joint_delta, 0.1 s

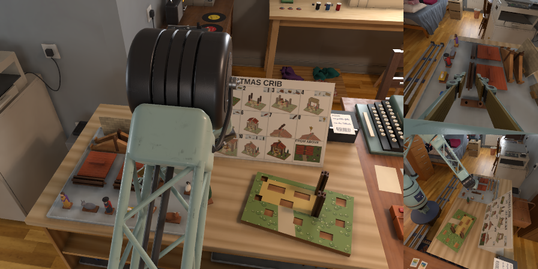R joints 1 46 98 59 56 46, 840 232 73, -1 71 -71, 100 1 0, 33. Torso joints 17. Base. Camera 184 -90 888, 73 13 -67, 16 -99 -2

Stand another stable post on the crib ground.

R500500506509495492500 B500500500
